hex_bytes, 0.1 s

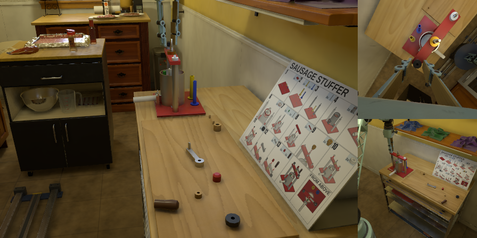R -44 253 1374, 0 100 0, -79 0 -61, 40. Base. Camera 1378, 0 41 91, 100 1 0

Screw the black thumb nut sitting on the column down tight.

8008008008007FF60CC55800800800
